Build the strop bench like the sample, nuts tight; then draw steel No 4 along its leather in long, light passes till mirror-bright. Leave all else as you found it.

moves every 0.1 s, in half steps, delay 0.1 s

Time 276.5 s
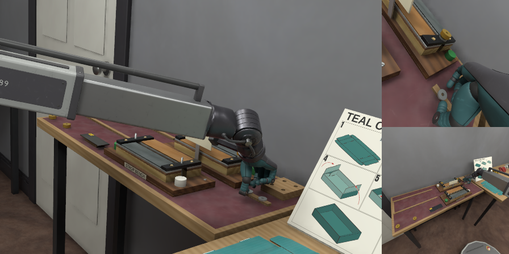C516 R543628553500600500553500585015t517524604i518571605m506537587r492531578l482532571e507573522

R500514500
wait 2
Rt500501500i500499500
Rt500505500i500495500
Rt501508500i501492499
Rt501509500
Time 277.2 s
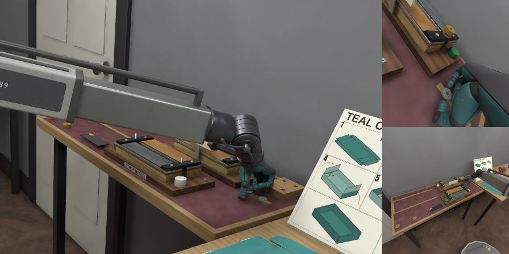C516 R543629553500600500553500585011t517527604i518568605m506537587r492531578l482532571e507574522

Rt500501499i500499499m500499498r500500498l501500499
Rt500501499i500498499m500498496r500499496l501499496
Rm500498496l502499496
Rt500502499i500497499m500498496r500499496l502499496
Rt500504499i500497499m500498496r500499496l502500496
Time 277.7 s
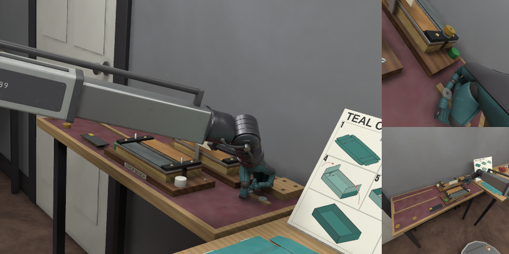C516 R543629553500600500553500585003t518531603i518564604m507535583r492530575l483531567e507574522

Ri500496499m500498496r500499496l501499496
Rm500499496r500499496l501499496
R500498498i501496499m500499496r500499496l500500497
R500486500t501504499m500499496r500499496
R500470502m500499496r500500496l500501498
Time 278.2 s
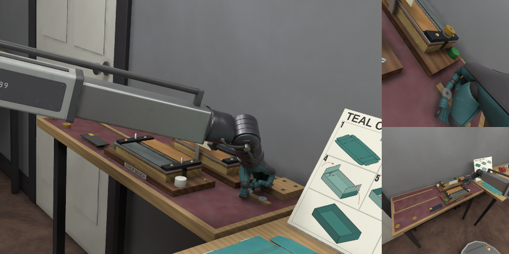C516 R543629553500600500553500585001t517532604i518563605m507533577r492529570l483530561e507573522

R495454505500498502500
R487442509500494502500
R472432520500488500500t500504498m500501498r500500497
R453432529500484500500
R433442537500478500500
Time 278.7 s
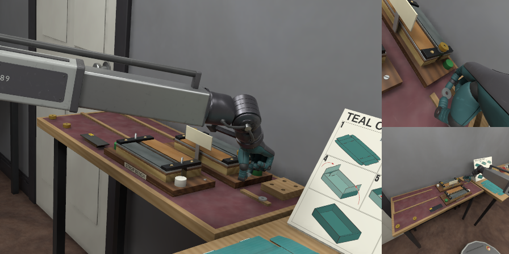C516 R538614556500600500548500588001t518532604i519563605m507532573r492529566l483531559e503559525

R417456541500474500500
R409470543501472502500
R405482542501470502500
R404492544500470502500
R406498544500470500500
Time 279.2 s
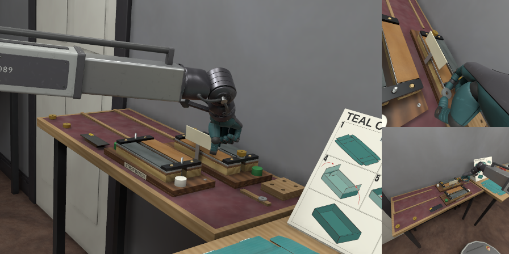C516 R515605567500600500525500597001t518532604i519563605m507533572r492529566l483531558e486553533

R409502551501468502500
R413506558501466502500
R421510567500466502500
R427512574500466502500
R436512583501464502500
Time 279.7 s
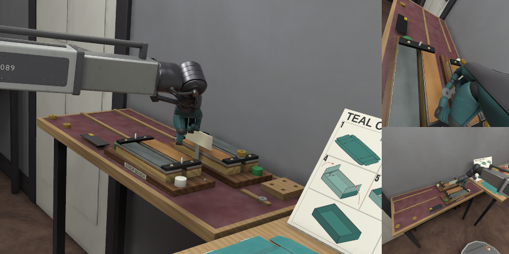C516 R491606583500600499495501600001t518532604i519563605m507533572r492529566l483531558e473554547

R441512586502464500500
R446512583502466500500
R447510577501468502500
R451508564500472502500
R457508549500478500500
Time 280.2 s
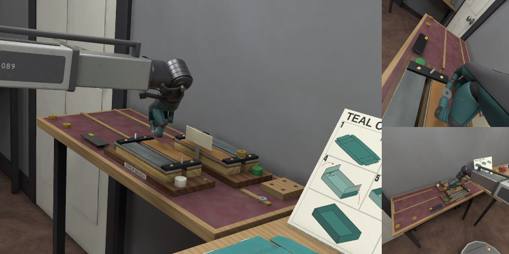C516 R475609605500600499464500593001t518532604i519563605m507533572r492529566l483531558e468556568

R467506533502484500500
R476502523501488502500
R489500510
hold
hold
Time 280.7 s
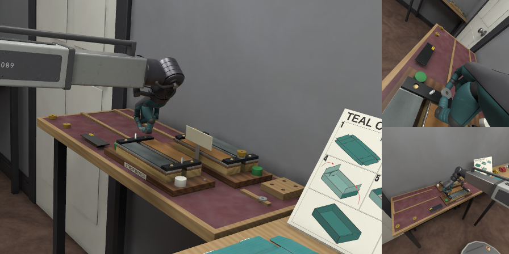C516 R468610612499600499453500589001t518532604i519563605m507533572r492529566l483531558e465557574

hold
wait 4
R499498496
R496500493
R494502492
R494502492
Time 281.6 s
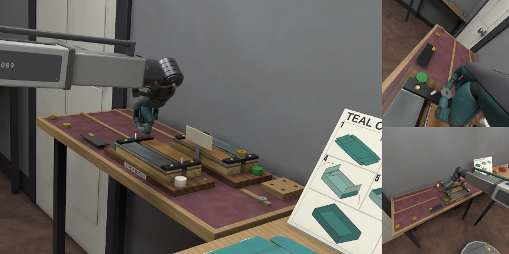C516 R467610611499600500454500589001t518532604i519563605m507533572r492529566l483531558e464557573

R494500492
R492500492
R492502492
R494504492
R496506493
